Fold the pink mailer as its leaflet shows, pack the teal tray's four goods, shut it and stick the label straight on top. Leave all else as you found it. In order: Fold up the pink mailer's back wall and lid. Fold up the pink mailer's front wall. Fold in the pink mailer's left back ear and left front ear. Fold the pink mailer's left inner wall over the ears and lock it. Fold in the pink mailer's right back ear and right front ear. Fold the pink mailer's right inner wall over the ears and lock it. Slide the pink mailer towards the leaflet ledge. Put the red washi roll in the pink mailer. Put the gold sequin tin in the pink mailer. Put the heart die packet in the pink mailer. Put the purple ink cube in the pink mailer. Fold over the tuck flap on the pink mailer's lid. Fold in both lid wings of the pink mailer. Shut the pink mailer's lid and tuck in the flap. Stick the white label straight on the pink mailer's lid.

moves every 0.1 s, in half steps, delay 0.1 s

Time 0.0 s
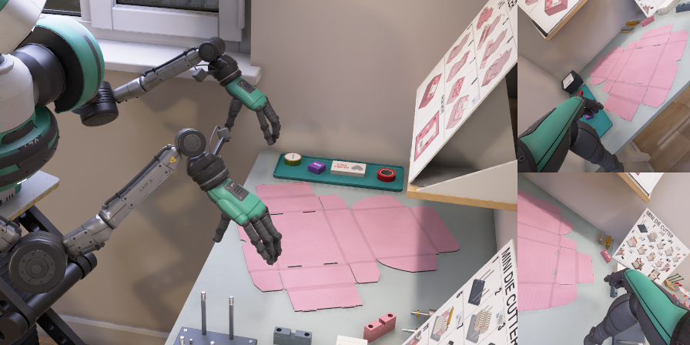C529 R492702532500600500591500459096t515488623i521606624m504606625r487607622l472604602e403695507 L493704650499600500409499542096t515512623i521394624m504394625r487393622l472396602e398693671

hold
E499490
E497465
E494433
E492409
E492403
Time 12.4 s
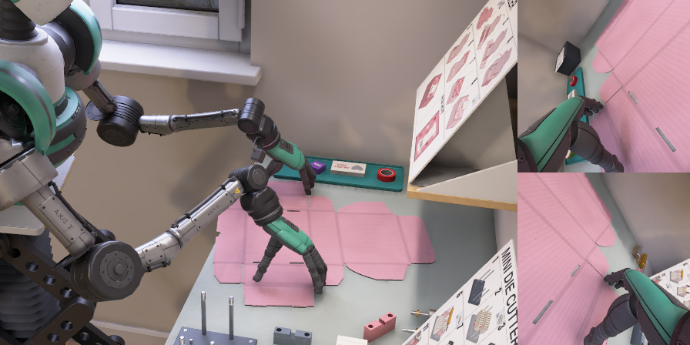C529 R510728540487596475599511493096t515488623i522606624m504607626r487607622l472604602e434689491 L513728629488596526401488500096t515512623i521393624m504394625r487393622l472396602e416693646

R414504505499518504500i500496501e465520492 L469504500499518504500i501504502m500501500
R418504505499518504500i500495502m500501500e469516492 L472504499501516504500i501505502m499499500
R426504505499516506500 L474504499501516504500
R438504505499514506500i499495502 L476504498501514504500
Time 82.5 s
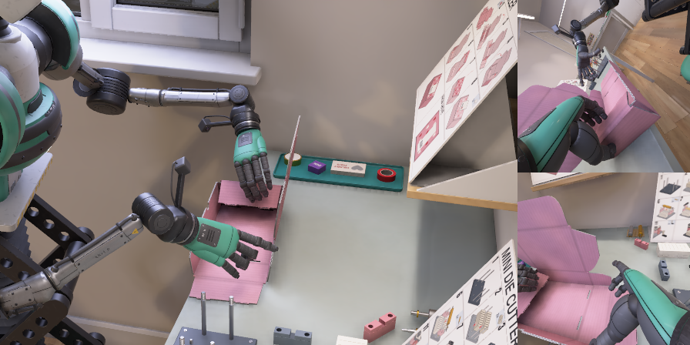C529 R481711546507572569596513477096t515463606i527643597m504588620r484582619l462584610e383696475 L497720608534590472519522596046t515484624i521423626m504423626r488422622l473420609e408682663

Rm500487497r502486497l505488501 Lt500499501
R502502502m500487496r502487496l505488500
R504510523m501488495r502487495l505488499
R506520546m501488495r502488494l505488498
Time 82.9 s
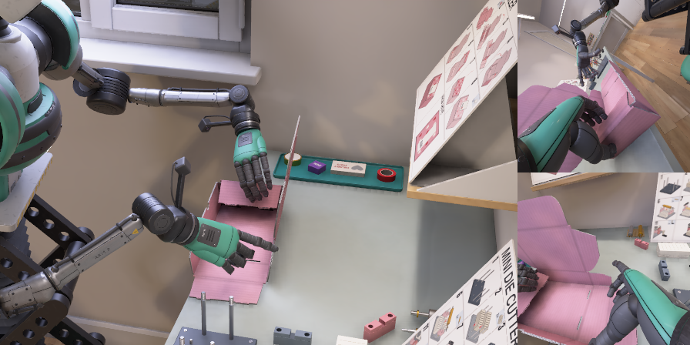C529 R481711546507572569596513477096t515463606i527643597m504570616r486564615l469568611e383697475 L497720608534590472519522596046t515484625i521423626m504423626r488422622l473420609e408682663

R506526560m501489494r502488494l505488497 Lt501498499i500502499
R508526560m500489493r501489493l505489496
R507524554500498498500m500490493r501490492l505489496
R507522544499498496500m500491492r501490492l504489495
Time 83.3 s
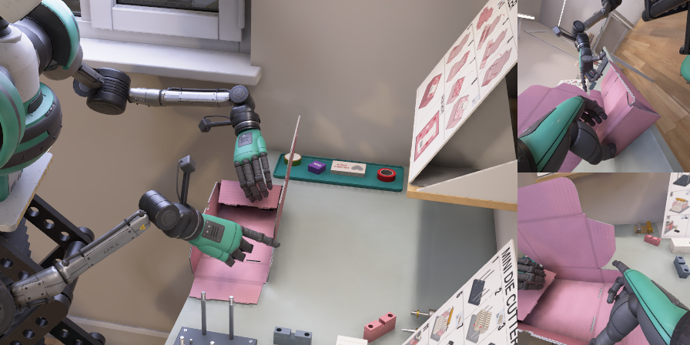C529 R483717559507572569597513477096t515463607i527643597m505553606r488547605l476551606e386700485 L497720608534590472519522596046t515484624i521423625m504423626r488422622l473420609e408682663

R503518527497500491500m500491492r501491491l504490494
R502514513498500487500m500492491r501492491l504490493
R501514504498500487500i501500500m500493491r501493490l504493494
R502512500498500489500i502500500m501494491r501494490l503495495 Lt500498500
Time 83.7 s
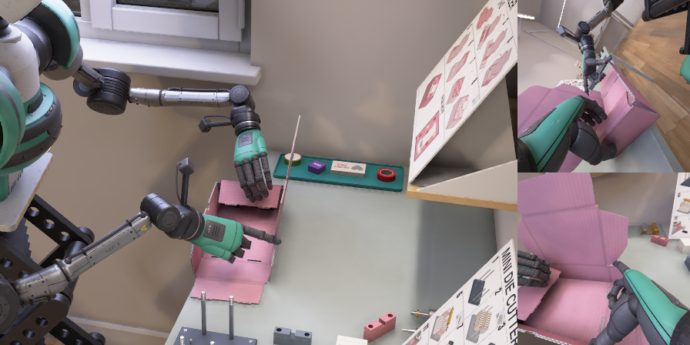C529 R484720562512572568597505478096t515463606i526644597m505542595r490536593l480538598e385701487 L497720608534590472519522596046t515484624i521423625m504423626r488422622l473420609e408682663

R510506500499500494500i501500500m501494491r501494490l502497496e503498496 Li501502500
R518506499i501500500m501494493r501496491l502498496e511498496 Li501502501
R518504499m500495494r500498493l502499496e510498500 Lt500497500
Ri501500499r500500494l502499496e502502502
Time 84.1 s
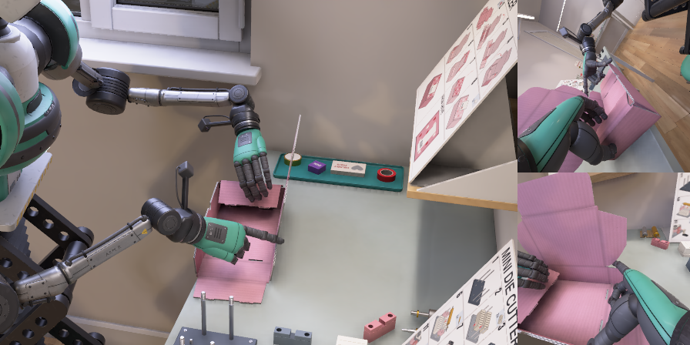C529 R486720562513572568597503478096t518462605i527643597m506536585r491530582l481534593e386701487 L497720608534590472519522596047t515485624i521423626m504423626r488422622l473420609e408682663

Ri502501498l502499496
Ri502502497l502499496
R502504500l502499496 Lt500497500
Ri499496506l502500496 Li499501500
Rl502500496 Li499501499
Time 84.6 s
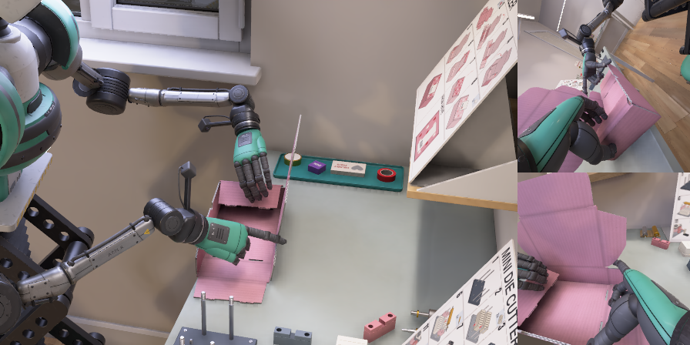C529 R486720562513572568597504478096t518462606i527644595m506534583r491531577l482532588e387701487 L497720608534590472519522596046t515484624i522423626m504423626r488422622l473420609e408682663

Ri499496505l502500496
Rl502499496 Lt500497500
Rr500500501l502500496
Ri499501499l502500496
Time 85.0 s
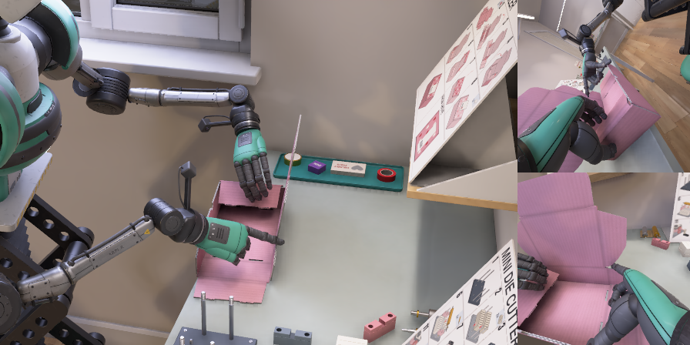C529 R486720562513572568597504478096t518462606i526639603m506534583r491531577l481532584e387701487 L497720608534590472519522596047t515484625i521422625m504423626r488422622l473420609e408682663

Ri499499501l502500496
R500506500498502498500l502500496 Li500503500
Ri500498502l502500496
Rl502500496 Lt500496499
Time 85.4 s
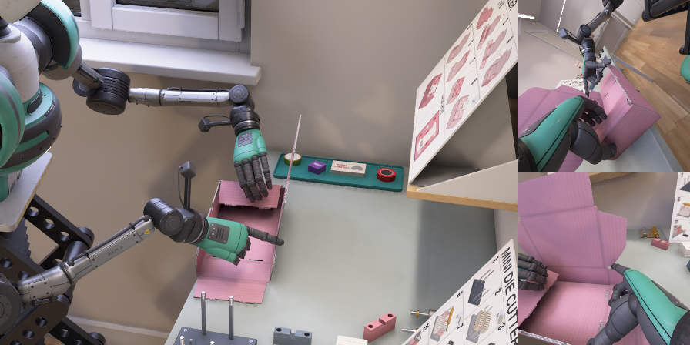C529 R486720562514572568597503477096t518462606i525638604m506534583r491531577l481532578e386701487 L497720608534590472519522596047t515484625i521422625m504423626r488422622l473420609e408682663

Ri499498502l502500496
Ri499497503l502500496 Li501503500
Rl502501496
Rl502501496
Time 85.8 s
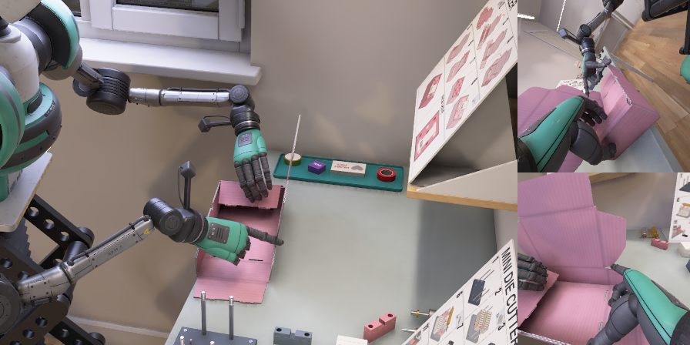C529 R487720562514572568597503477096t518462606i525637605m506534583r491531577l481532575e386701487 L497720608534590472519522596046t515483624i521423625m504423626r488422622l473420609e408682663

R502506500i499499501 Lt499497500
R502504500
hold
R502504500i499499501
Ri499498502 Li500503500
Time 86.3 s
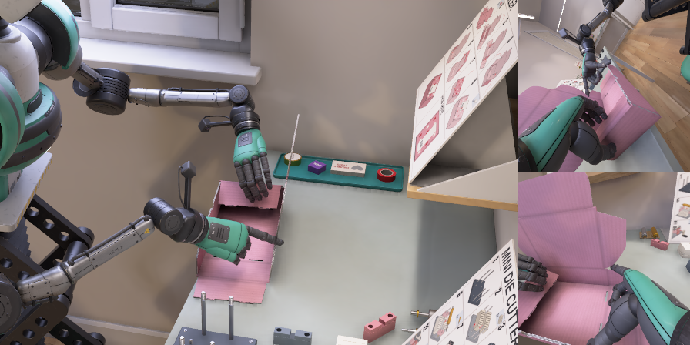C529 R487720562514572568597503477096t518462606i525636605m506534583r491531578l481532573e387701487 L497720608534590472519522596046t515484624i521423625m504423626r488422622l473420609e408682663

Ri499497503 Lt500497500
hold
Ri499490508
R500506502i498489509 Li499502499
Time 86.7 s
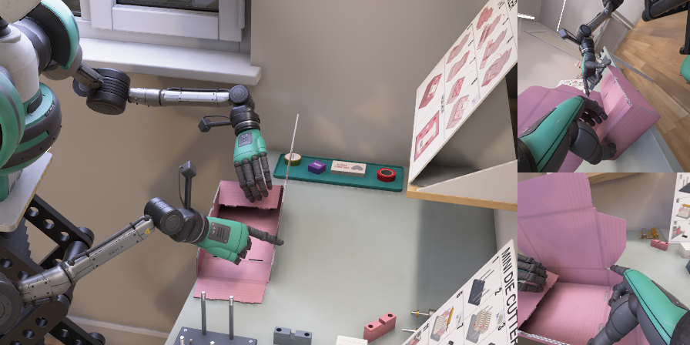C529 R487720562514572568597503477096t518462606i525635607m506534583r491531578l481532573e387701487 L497720608534590472519522596046t515484624i521423626m504423626r488422622l473420609e408682663

Ri498491506
Rt497502502i498496503
Rt496503502i498499500
Rt497503502i498500500
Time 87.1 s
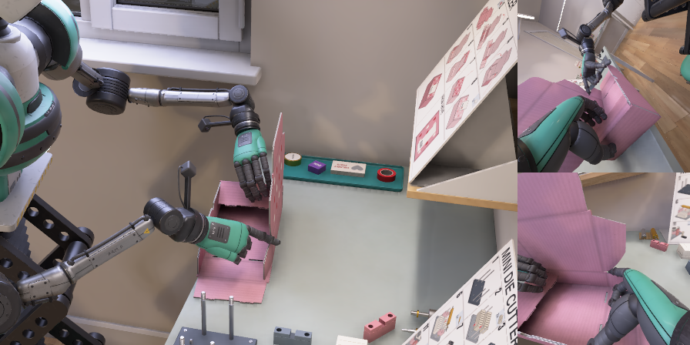C529 R487720562515572568597502477096t517462606i524628613m506534583r491531578l481532573e386701487 L497720608534590472519522596046t515484625i520423625m504423626r488422622l473420609e408682663

hold
hold
hold
Li501502500
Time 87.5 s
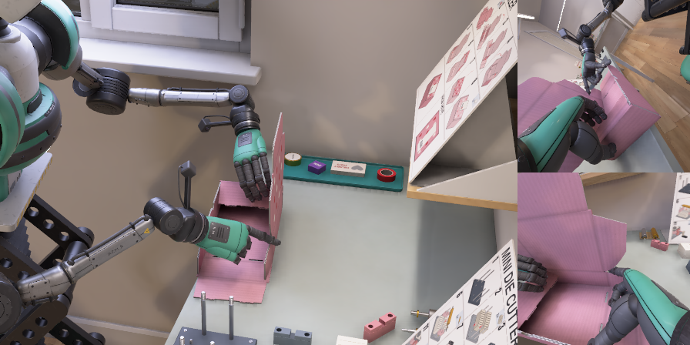C529 R487720562514572568597502477096t517462606i523629612m506534583r491531578l481532573e387701487 L497720608534590472519522596046t515483625i520423625m504423626r488422622l473420609e408682663

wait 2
L504504499504502503500t500499500i500500501m500505500r500505500l500504500
L508506499508504503500m500506500
R500506500500500500500 L510510502513500504500i500499500m500506500r500506500l500504500
L508512501518496503500m500506500r500506500l500504500
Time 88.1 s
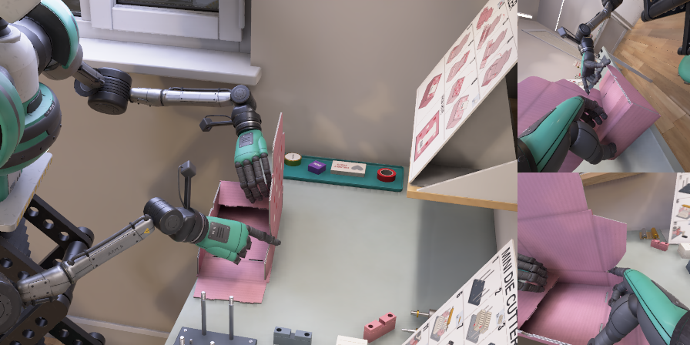C529 R487720562514572568597502477096t517462606i523629611m506534583r491531578l481532573e387701487 L497720608533591474520520596044t515484625i521422626m504427626r488425622l473423609e410681663

L506516503518494501500t500492499i500505499m500502499l500505500
L505516505514494498500
L505516507513496498500
L505514507511496498500t501495500i500504500m500503500r500502500l500503500
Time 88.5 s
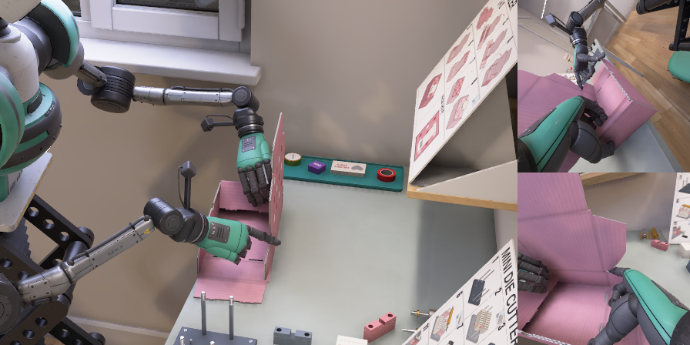C529 R487720562514572568597502477096t517462606i523629611m506534583r491531578l481532573e387701487 L498723609532593485517510598036t515479624i521425625m504429625r488431622l473428609e411680663

L505512507m500504500
L503512507t500497500i500504500r500502500l500503500
L503510509498500502500t500496499i500504499m500504499r500503500l500503500
L502508511t500496499i500504500m500504500r500503500l500503500
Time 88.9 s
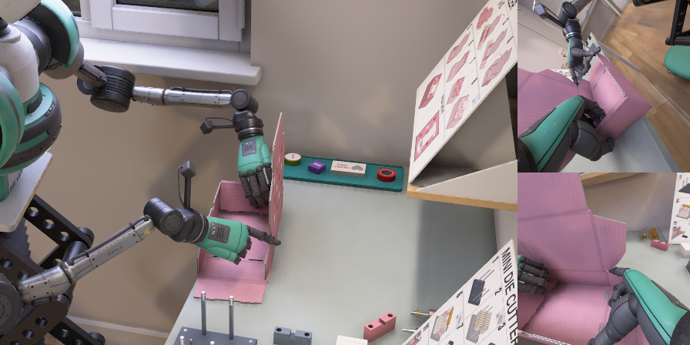C529 R487720562514572568597502477096t517462606i523629611m506534583r491531578l481532573e387701487 L499725610534594490516505599028t515473624i521429625m504432625r488433622l473431609e411680663

L504506513494502501500r500503500l500503500
L502502511494502501500t500497500i500504500m500504500
Lt500496499i500505499m500504499r500502499l500502500
Lt500495499i500506499m500505499r500503499l500502500
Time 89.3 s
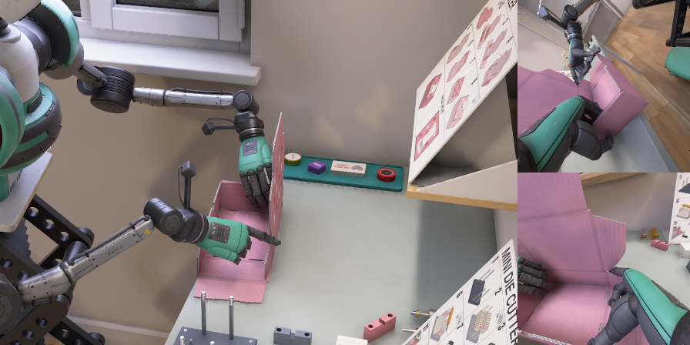C529 R487720562514572568597502477096t518462606i523629612m506534583r491531578l481532573e387701487 L499726612533594486517509598023t516470623i521431625m504433626r488435622l472435609e411681663

R500500500 L500500500t500494499i499506499m500506499l500502500
Lt500493499i499506499
Lt501491498i500507499m500506499l500502500
Lt501489497i500507498m500506498l500502500
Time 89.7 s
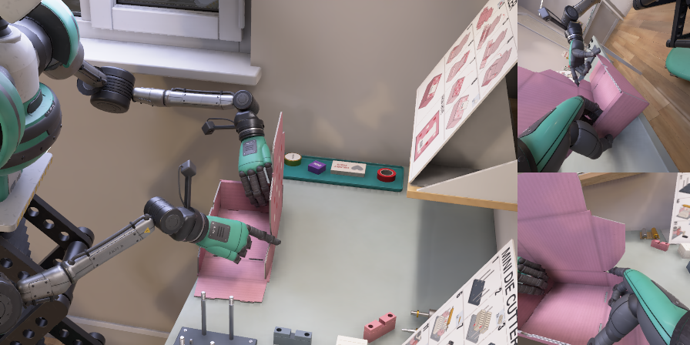C529 R487720562514572568597502477096t517463606i523629612m506534583r491531578l481532573e387701488 L499726612532594486517509598019t515468623i521433625m504435626r487437622l472437609e411681663

Lt501487496i500508498m500507498r500502499l500502500
R500504498 L502502502t501486496i500509498m500508498
R503508496 L504502503498502500500t501485495
R503512496 L505504505t502484494i499510497m501508497
Lt502483494
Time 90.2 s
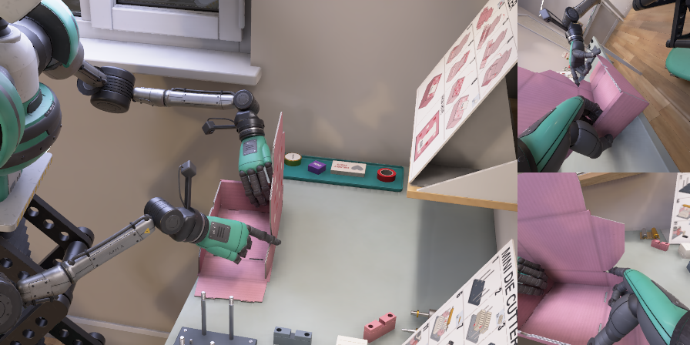C529 R487720562514572568597502477096t518463606i523629612m506534583r491531578l481532573e387701488 L499726612533593485517510598018t516468623i521434625m504436626r487438621l472439609e411680663

Lt502482494i499511497m500509497
L504504503
Lt502480493i500513496m500510496
hold
Rt495502502 Lt502479492i500514496m501511496
Lt502478491
L503502505489500502500t502477491i499515496
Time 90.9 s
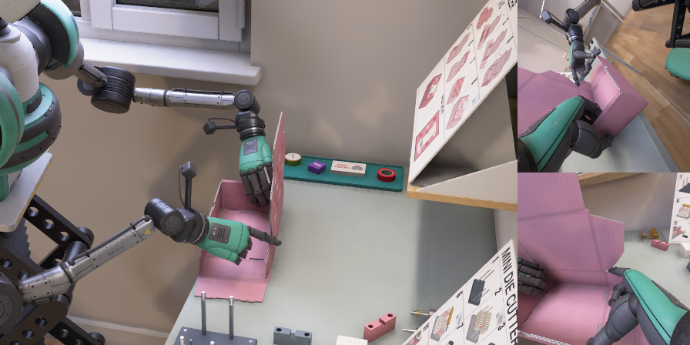C529 R487720562514572568597502477096t519462606i524629612m506534583r491531578l481532573e387701488 L499726612533593485518510598017t516467623i521434625m504436626r487438621l472439609e411681662

L503498505477500502500t502476490i499516495m501512496
L503494507467500504500t502475489m501512495
L503492507465500504500
L503492507465500504500t503474489i500517494m500513494r501504499l501503499
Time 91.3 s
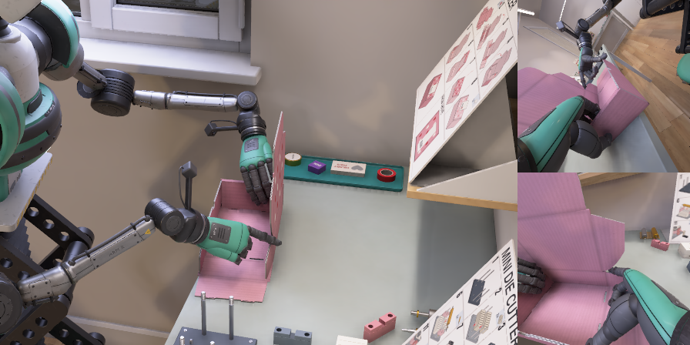C529 R487720562514572568597502477096t518462606i524629612m506534583r491531578l481532573e387701487 L499725613530590470518526595016t515466623i521435625m505435627r487436622l472438610e411682661

L503492505465498504500
L501494504473498503500t504473488r501505498
hold
Lt504472487i499509496r500505499l500509498
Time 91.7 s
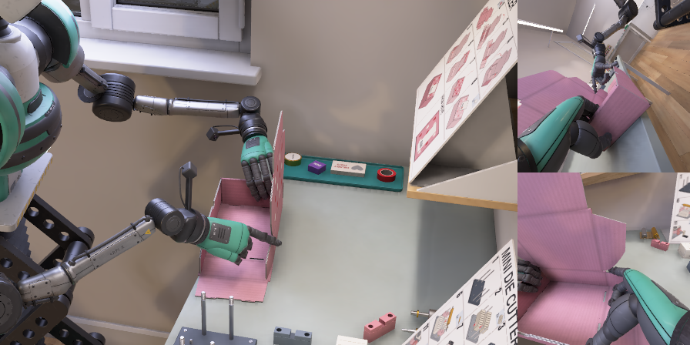C529 R487720562514572568597502477096t518462606i523629612m506534583r491531578l481532573e387701487 L499724613528584453517543588009t515465622i522441624m504440625r488437621l473433610e412684658

L502496498i499508497m500508497r500504499
hold
Lr500505498
hold
Lt505473487
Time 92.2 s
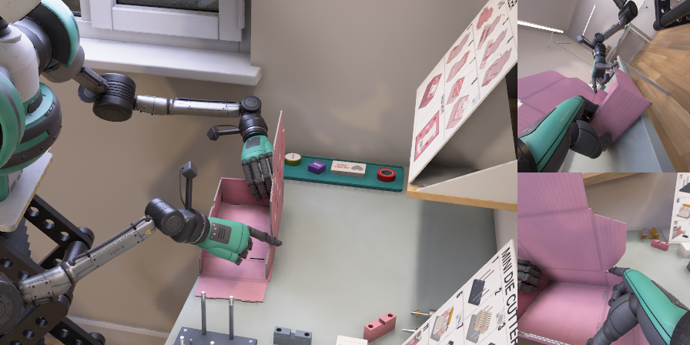C529 R488720562514572568597502477096t518462606i523629611m506534583r491531578l481532573e387701487 L499724613528584454518543589009t515464622i521441624m504440625r487437622l472433610e412683658

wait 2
Rt500500501i501507494
Rt500500501
Rt499500500i501506495
Ri500505496
Rt499500499i499502498
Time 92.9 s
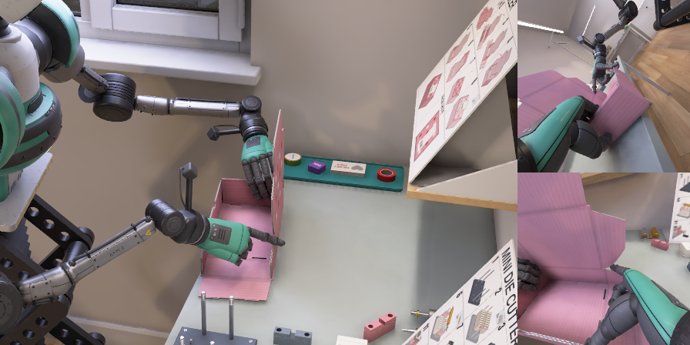C529 R488721562514572568597503477096t520462607i525636605m506534583r491531578l481532573e387701487 L500724613528584454518543589008t515464622i521441624m504440625r487438621l473434610e412683658

Ri498499501 Lm500507496
Ri498496504
Ri498493506 L500500498496498501500i499507497
Ri498492506
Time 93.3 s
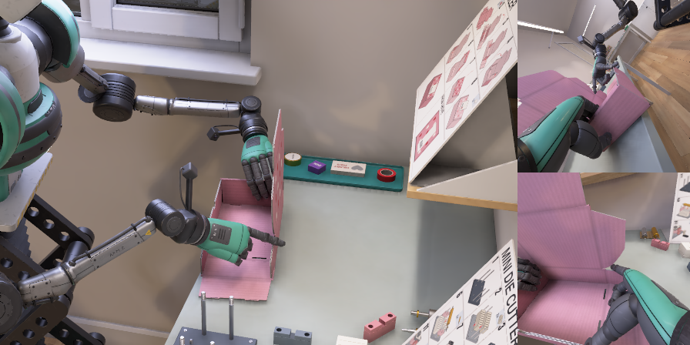C529 R488721562514572568597502477096t520462606i524635607m506534583r491531578l481532573e387701487 L500724613528584453518543588009t515464622i521441624m504440625r487438621l473434610e412684658

Ri498492506
Ri499495504 Lr501504499
Ri500495504 Ll499509498
hold
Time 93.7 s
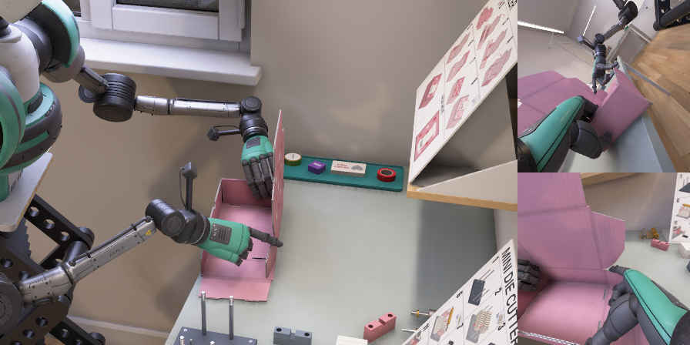C529 R488721562514572568597502477096t520462606i523631610m506534583r491531578l481532573e387701487 L500724613528584453518543588008t515464622i521441624m504441625r488438621l472434610e412684658

Ri502502499 L498500498509494493500t505478491i500504498m501506497l499506499
R494506501 L495508493543490475500t504485495i500501500m500504498r500503499
Ri502503498 L492514488568486457500t503490497i500498501m500502499r500502500
R494504501i501502498 L488510488548488445500t502494498i500497501l500507499
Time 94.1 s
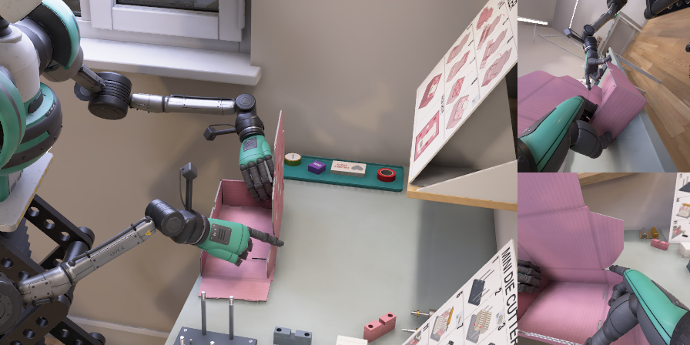C529 R487721562514572568597503477096t521462606i525634607m506534583r491531578l481532573e386701487 L500726613543588478518516597009t517463622i521439624m504440625r488439621l472438609e406683663

Ri499502498 L487506494516494444500t501496499i500499500l501502500
Ri497501499 L488506500497498449500t500495499i500504499m500504499r500501500
L492506501494500454500t500495499i500503499l501500500
L494508501494500464500t500496500i500502500m500503500
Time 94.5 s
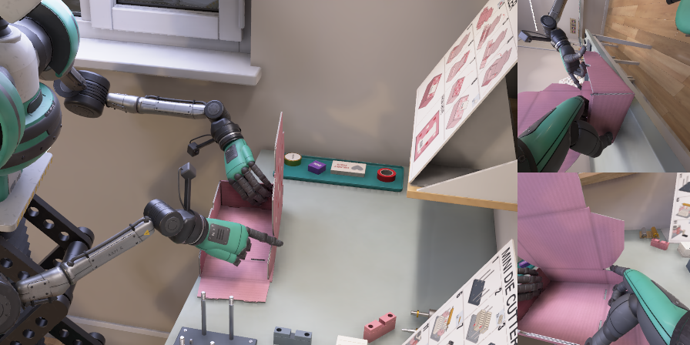C529 R487721562514572568597503477096t520462606i524635607m506534583r491531578l481532573e386701487 L499726612572568483518505598009t517465623i521440624m504441625r488440621l473440609e391686665

L496510501496500475500i500501500
L498512502498500486500t499499500i500499501m500501500
L498516502t499498499l500499500
L498522502t499495499i500502500m500503499
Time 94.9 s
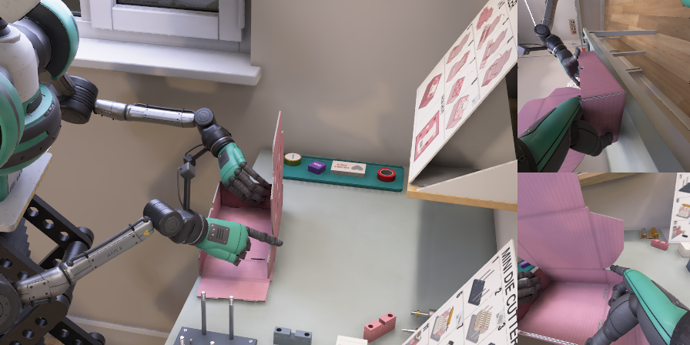C529 R487720562514572568597502477096t520462606i524635607m506534583r491531578l481532573e386701487 L499726612579559482519505598010t517465624i521439625m504441625r488441621l473441609e387688664

Ri500499500 L500524500t499494498i500503499
L500524500t499495499m501504499
Ri500501499 L500524502501502496500
Ri499501499
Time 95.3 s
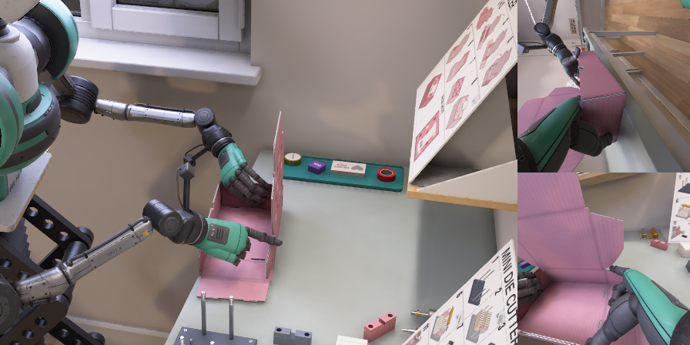C529 R487720562515572568597502477096t520462606i525634608m506534583r491531578l481532573e386701487 L499726612578560483518505598009t516465624i521440625m504442626r488441621l473440609e388688664

hold
Ri498501499
R504506503 L498520502t500496499e492504497
R506508501 L498516502t500497499m500503499
R506508501 L500512500i500501500
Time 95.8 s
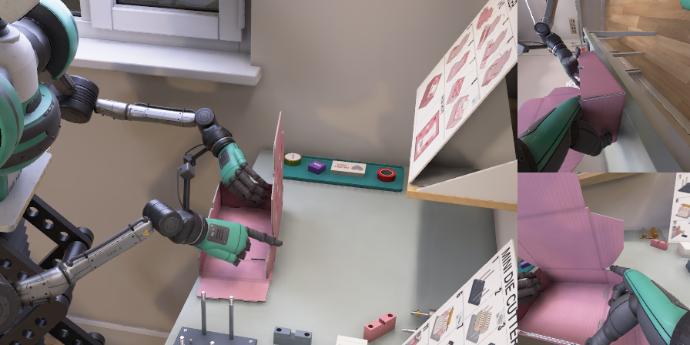C529 R487721562514572568597502477096t521462606i524634607m506534583r491531578l481532573e386701487 L498726612577561483518505598009t515465624i521440625m504442626r488441621l473440609e388687664

Rt499500500
Lt500497500
R502508500
Lt499497499
Ri500498501
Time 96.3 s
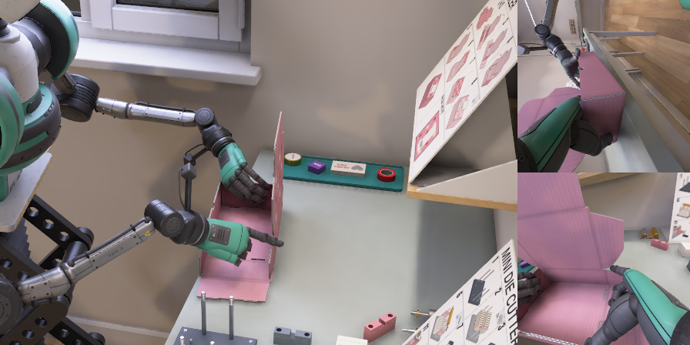C529 R487721562514572568597502477096t521462606i524634607m506534583r491531578l481532573e387701487 L499726612578560483518504598010t516466624i521440625m504442626r488441621l473440609e388687665

Rt499500500i500498502 Lm500502499
Ri499499501
hold
hold
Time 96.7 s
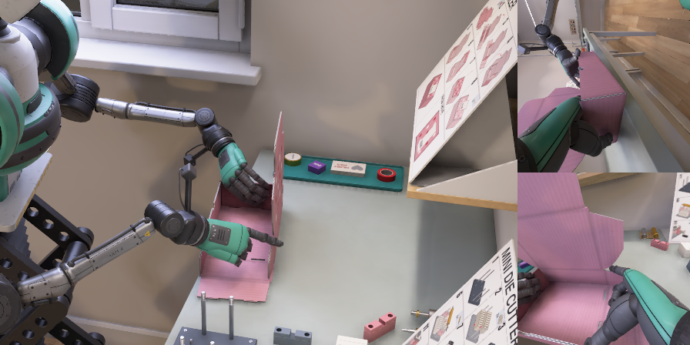C529 R487721562514572568597502477096t522461606i525633608m506534583r491531578l481532573e387701487 L499726612578560483519505598010t516466624i521440625m504442626r488441621l473440609e388687665

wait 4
Lt499497499
hold
hold
L500518502
L500524502
L498528502
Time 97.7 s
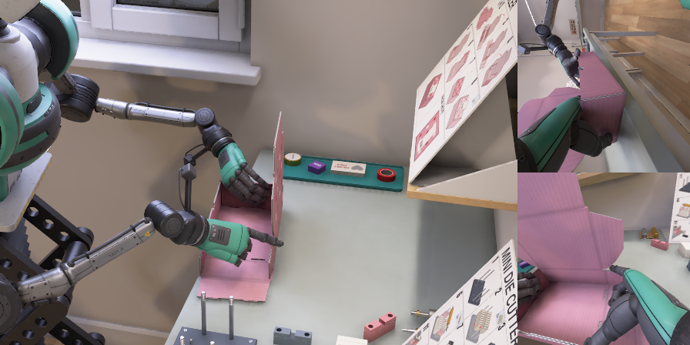C529 R487721562514572568597502477096t522461606i525634608m506534583r491531578l481532573e387701487 L499726612578560482518505598010t515466624i521440625m504442626r488441621l473440609e388687665

L498532502
L500532502
hold
hold
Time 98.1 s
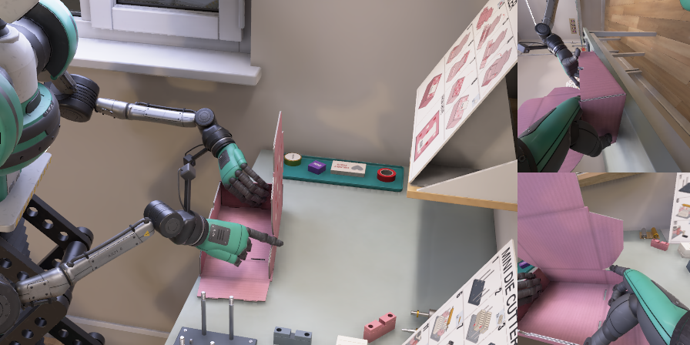C529 R487721562515572568597502477096t522461606i525634607m506534583r491531578l481532573e387701487 L498727612577562483518505598010t514466624i521440625m504442626r488441621l473440609e389687665

hold
L500524502
L500516502501502492500
L502508500502502502500
L504502501502502513500
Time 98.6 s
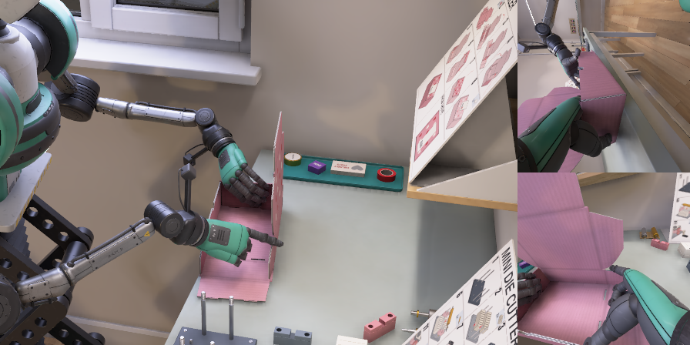C529 R487721562514572568597502477096t523461606i525634607m506534583r491531578l481532573e387701487 L498727612577562483518504598010t514466624i521440625m504442626r488441621l473440609e389687665

L506498501500502520500
L506496501502500523500
L504498501501500516500
hold
